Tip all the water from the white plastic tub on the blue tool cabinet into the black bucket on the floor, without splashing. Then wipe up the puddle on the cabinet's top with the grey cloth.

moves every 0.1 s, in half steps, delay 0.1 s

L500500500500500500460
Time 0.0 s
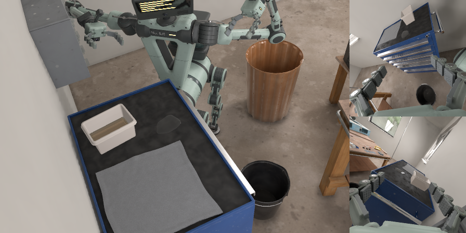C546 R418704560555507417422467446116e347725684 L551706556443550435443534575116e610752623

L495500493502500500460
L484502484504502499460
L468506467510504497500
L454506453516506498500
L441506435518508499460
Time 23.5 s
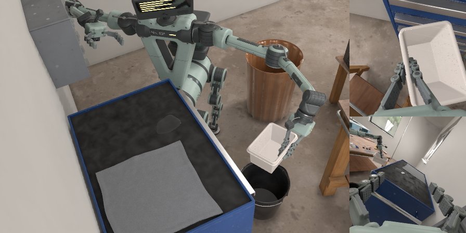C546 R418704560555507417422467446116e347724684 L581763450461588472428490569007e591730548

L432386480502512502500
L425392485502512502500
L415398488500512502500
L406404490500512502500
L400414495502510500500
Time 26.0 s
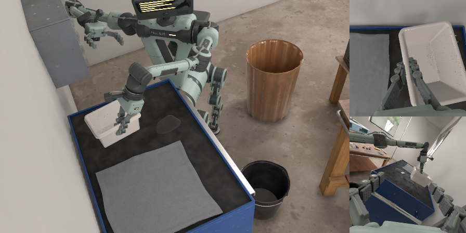C546 R418704560555507416422467446116e348724684 L434724454454588485447486584007e510706524

L486532486
L495516491
hold
hold
hold
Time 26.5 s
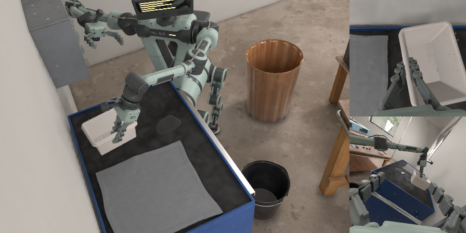C546 R418704560555507417422467446116e347724684 L431730452454587485447487584007e506709524

L500500500502500500540
hold
L500500502500500500500
hold
hold
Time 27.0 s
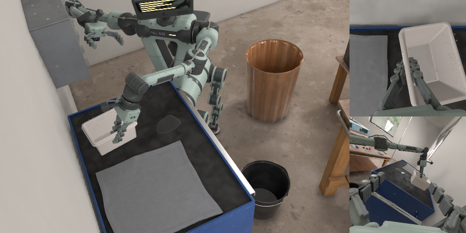C546 R418704560555507417422467446116e347724684 L431730452454587485447486584013e506709524

hold
hold
hold
hold
hold
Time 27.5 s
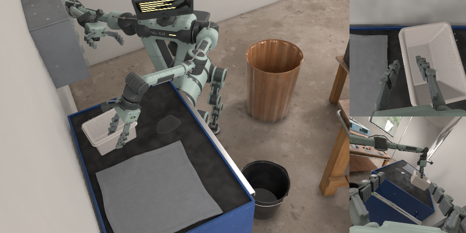C546 R418704560555507417422467446116e347724684 L431730452454587485447486584048e506709524

L506488501500500500522
L514474504
L525454508
L531440511
L535436511
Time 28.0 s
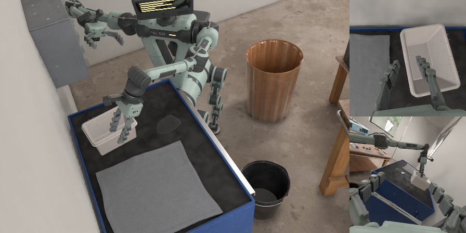C546 R418704560555507417422467446116e347724684 L436721454454587485447486584056e508705525

L533442509
L530456502500496498500
L531470494501488496500
L545480480501478494500
L565488467501466492500
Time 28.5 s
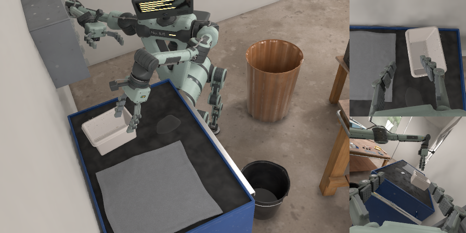C546 R418704560555507417422467446116e347724684 L444710454456588483442487580070e509699527

L584500454499454490500
L595514445500444488500
L599530444500440488500
L599540448498440488500
L587540460496446489500
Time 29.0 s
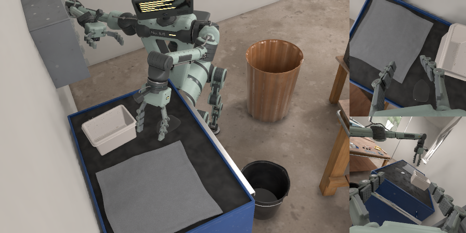C546 R418704560555507417422467446116e347724684 L469713440478592466410494543070e517697527

L569534470497456493500
L549524481497470495500
L532516489498482498500
L517508496500492498500
L504502499
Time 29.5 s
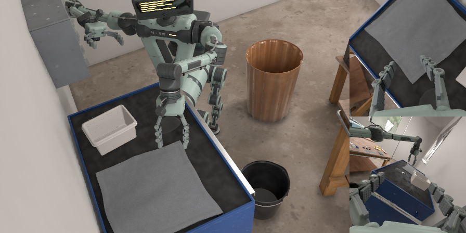C546 R418704560555507417422467446116e347724684 L484721434494591460401499513070e526701524

hold
L498500500498500500500
L500500500
hold
L500502500
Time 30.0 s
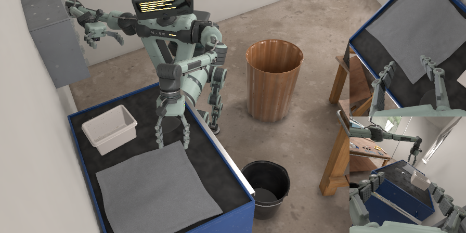C546 R418704560555507417422467446116e347724684 L484721434495591459401500513070e526702524

L498514498
L499530492
L500550486
L499564482
L498566486
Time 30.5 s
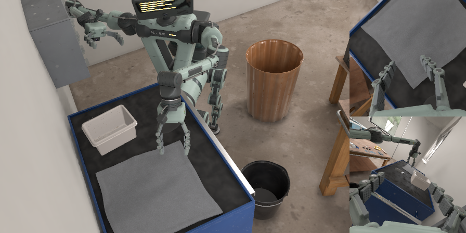C546 R418704560555507417422467446116e347724684 L484729432495591459401500513070e528705523

L497556492
L499542496
L500530500
L500516500
L500516500502500500500
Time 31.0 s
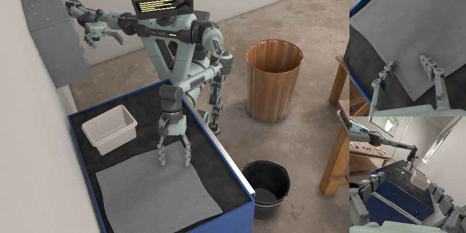C546 R418704561555507417422466446116e347724684 L483740430495591458401500513071e532712521

hold
hold
L500514498504500501490
L500514498504500501490
L500514498502500500490
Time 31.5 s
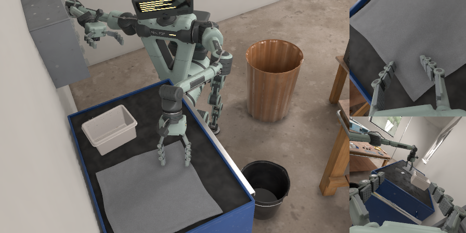C546 R418704561555507417422467446116e347724684 L483740430495591459401500513071e531712521

hold
hold
L500516498502500500490
L502518498502500500490
L502518498502500500490
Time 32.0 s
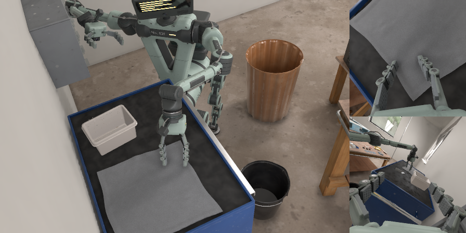C546 R418704561555507417422466446116e347724684 L483739430495591458401500513056e532712521

L501520496504500501490
L501520496504500499490
L498520498502500498490
L500520498502500500490
L503522496504500501490
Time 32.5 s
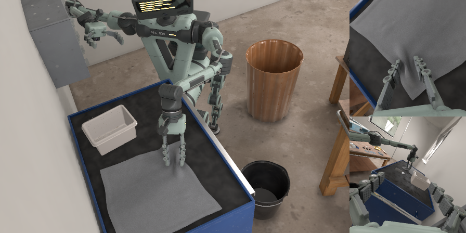C546 R418704561555507417422466446116e347724684 L483739430495591458401500513033e532711521

L503522496504500501490
L498522498502500500490
L501520496502500500490
L501520496504500499491
L500520498504500499494
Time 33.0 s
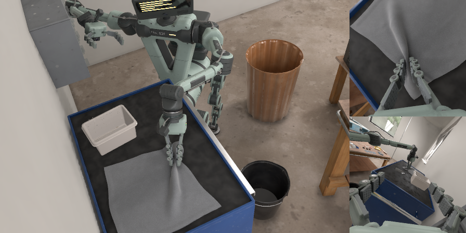C546 R418704561555507417422466446116e347724684 L483739430495591459401500513007e532712521

hold
L500518498
hold
hold
L500518498502500500490
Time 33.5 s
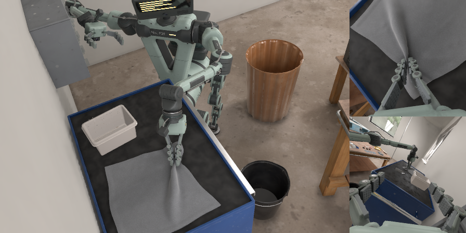C546 R418704561555507417422466446116e347724684 L483739430495591459401500513006e531712521

hold
hold
hold
hold
hold
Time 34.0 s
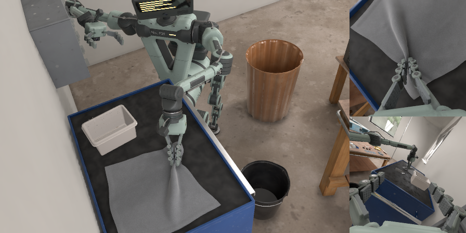C546 R418704561555507417422466446116e347724684 L483739430494591459401500513004e532712521

L504506511
L510492528
L519466549504504499500
L522440568504506501500
L523428578504506501500
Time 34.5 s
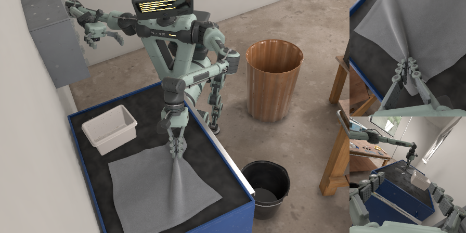C546 R418704560555507417422467446116e347724684 L486735438494591460401500515004e539711522

L525430578504508499500e553468524
L525430578504508499500
L525430578504506501500
L522444572504506501500
L518464559504506499500
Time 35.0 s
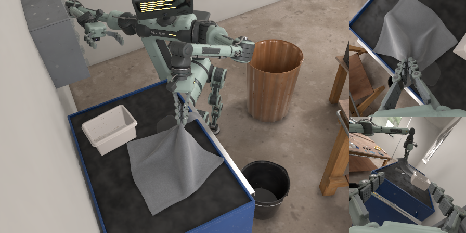C546 R418704560555507417423467446116e347724684 L492716459492592461402500520004e553704528

L510498544
L504532531502502498500
L499564518
L496580512502502500500
L497586510
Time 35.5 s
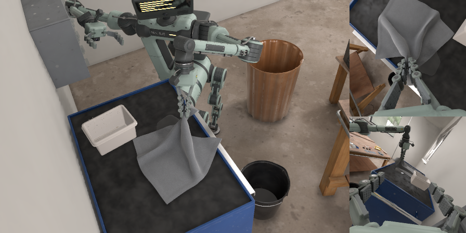C546 R418704560555507417423467446116e347724684 L494723468492592463403500523004e561707531

L495582509502502500500
L487562506
L475540502502504500500
L456520500
L434516496
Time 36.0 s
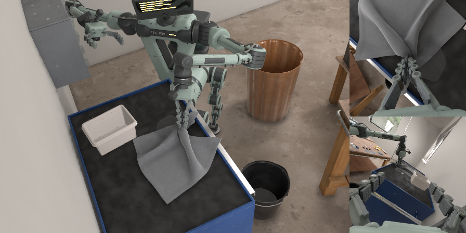C546 R418704561555507417422466446116e347724684 L490738470491593463403500524004e565715530

L422516493502504498500
L426514495e444488482
L443516500502504500500
L466514509
L500514526502504500500
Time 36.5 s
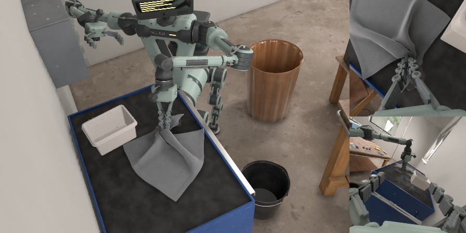C546 R418704561555507417422467446116e347724684 L474738470491593464403500526004e552711525

L528514541504504501500
L547514549504504499500
L553514552
L546514547507502497500
L531514537507504497500
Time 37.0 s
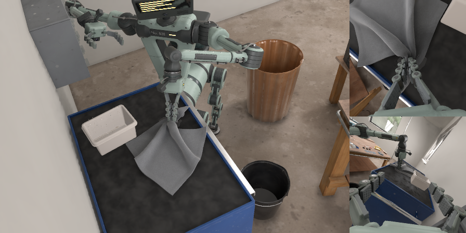C546 R418704560555507417422467446116e347724684 L482738481488592463404499528004e562713529

L499514522507504497500
L466514509
L437514503505504497500
L424514497
L428514495502504500500
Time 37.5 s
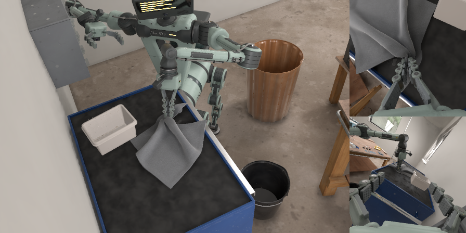C546 R418704561555507417422466446116e347724684 L476738486490593466405501531004e560713528

L439514499
L468514509502504500500
L498514524e512500504
L529514539504504501500e541504512
L549514550506504499500e556508518
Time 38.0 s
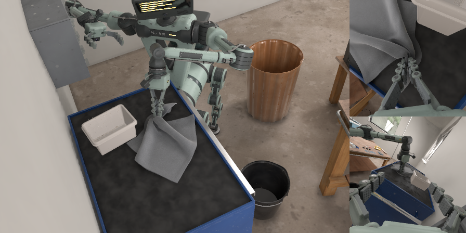C546 R418704560555507417422467446116e347724684 L468738489488593465405500532004e552711526

L558514549
L550514544505502497500
L525514526
L495514505
L466514485
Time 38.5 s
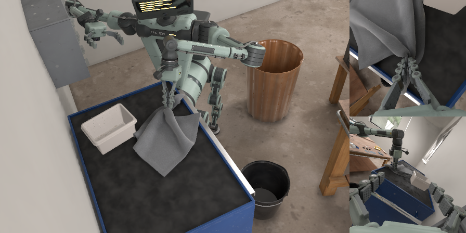C546 R418704561555507417422467446116e347724684 L477738498487593466406499534004e564712530

L442514469504502499500
L438514455
L447514446500500500500
L467514435498496502500
L487514425496494501500
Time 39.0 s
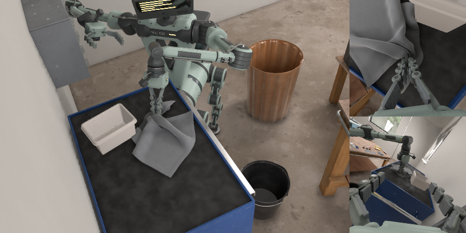C546 R418704561555507416422466447116e348724684 L465738489489594468406500534004e551710525

L511514425496494501500
L530514434498494502500
L550514447498492500500
L565514457
L563514467498494498500
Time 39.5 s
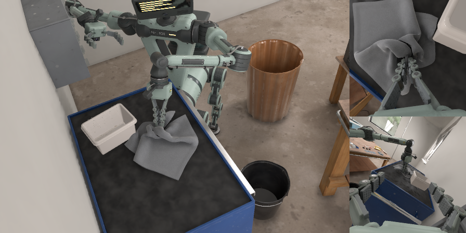C546 R418704561555507417422467446116e348724684 L471738473489593465404499528004e550712525

L552514475
L530514486
L513514492
hold
hold
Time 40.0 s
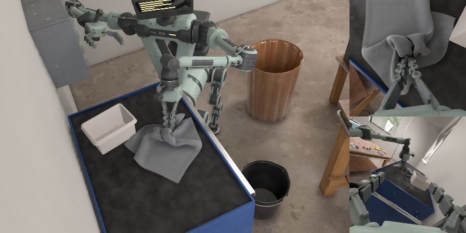C546 R418704561555507417422467446116e347724684 L479738470489593464404499526004e556713526

L507514495
hold
L507512495
L507500491
L510482485500498498500
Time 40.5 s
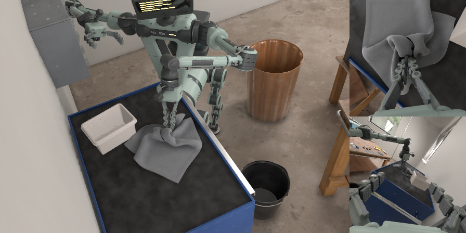C546 R418704561555507417422467446116e348724684 L479738469490593464404499526004e556713526

L511452479500496500500
L510424475498496500500e479460505
L507410469496496499500
L504410458492496501500
L496422445486494502500
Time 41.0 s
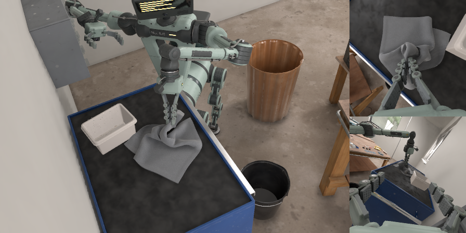C546 R418704560555507417422467446116e348724684 L481721462491592463403500523004e551705527

L486438433477494503500
L473458421469492506500
L466480414465492507500
L466502416465494505500
L469522425469494506500
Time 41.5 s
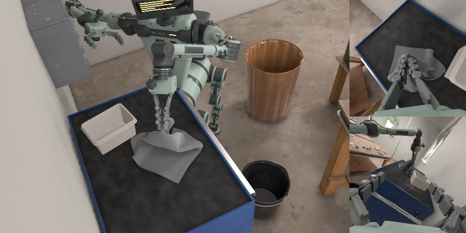C546 R418704560555507416422467446116e348724684 L475709442490581442402500518004e539700526

L477544438475494504500
L485566449483496504500
L495578463490498503500
L502582476494498501500
L504566486
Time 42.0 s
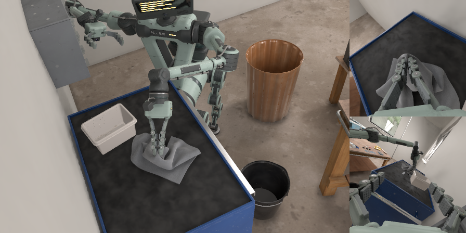C546 R418704560555507417422467446116e348724684 L471724428491570429401500513004e538708523

L503542494
L502520498
hold
L500502500502498500500
hold
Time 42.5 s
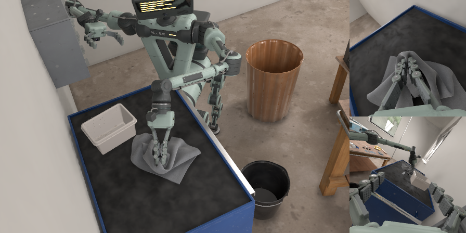C546 R418704560555507417422467446116e347724684 L472732427491570429401500513004e540713522

L500500500500500500500
L500500500500500500540
L500500500500500500540
L500500500500500500540
L502500500500500500540
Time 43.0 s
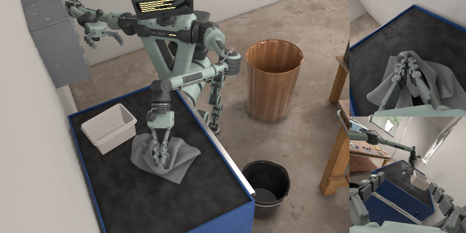C546 R418704560555507417422467446116e347724684 L472732427491570429401500513008e540713522

L500500500500500500540
L500500500500500500540
L500500500500500500540
L500502500500498500540
hold
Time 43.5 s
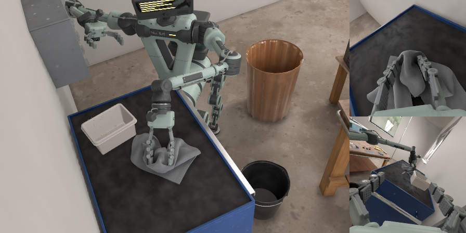C546 R418704560555507417422467446116e347724684 L472732427491570429401500513068e540713522

L500500500500500500500
hold
hold
L500498500
L499486504
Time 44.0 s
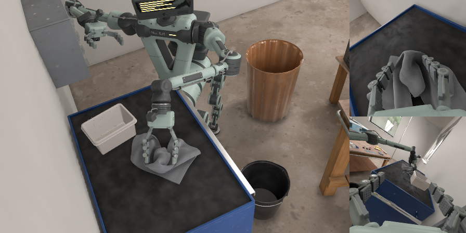C546 R418704560555507417422467446116e347724684 L472732427491570429401500513080e540713522

L501472508
L500456514
L501444518
L504440531502502500500
L506444543506502499500
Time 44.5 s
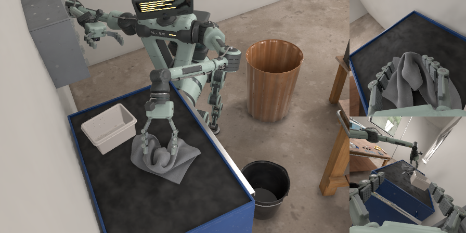C546 R418704560555507417422467446116e347724684 L472722430491570429401500513080e540709523

L509458560510502497500e518468515
L509472576517504496500
L511484591521506497500
L512490599523508495500
L513492603523508495500
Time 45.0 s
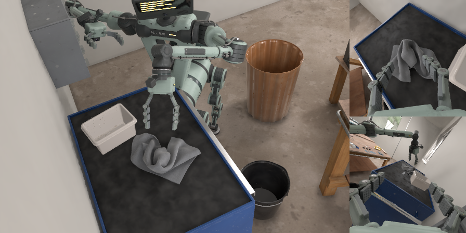C546 R418704560555507417423467446116e347724684 L475713451490579439401500517080e546702526

L513490603523506495500
L510492595523506495500
L510494582521506495500
L507496562517504496500
L504498539512502498500e507484509
